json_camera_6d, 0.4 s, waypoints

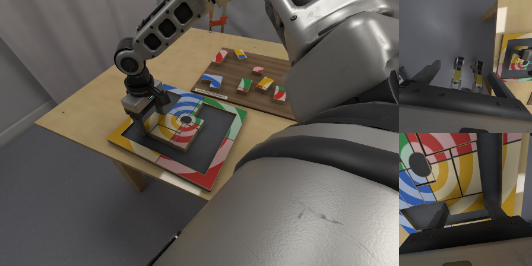R -147 -35 538, 0 62 78, -45 70 -55, 78. L -327 8 150, 0 62 78, 70 -56 45, 110. Base. Head -46 52. Camera 1191, 0 -62 -78
{"right": {"position": [-0.147, -0.035, 0.538], "rotation": [0.891, 0.357, -0.279, -0.453, 0.699, -0.554], "gripper": 0.078}, "left": {"position": [-0.327, 0.008, 0.150], "rotation": [-0.717, -0.546, 0.433, 0.697, -0.562, 0.445], "gripper": 0.110}, "base": [0.000, 0.000, 0.000], "head": [-0.798, 0.900]}

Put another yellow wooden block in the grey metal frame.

{"right": {"position": [-0.146, -0.035, 0.538], "rotation": [0.891, 0.357, -0.279, -0.453, 0.699, -0.553], "gripper": 0.091}, "left": {"position": [-0.327, 0.008, 0.150], "rotation": [-0.717, -0.546, 0.433, 0.697, -0.562, 0.445], "gripper": 0.110}, "base": [0.000, 0.000, 0.000], "head": [-0.796, 0.899]}
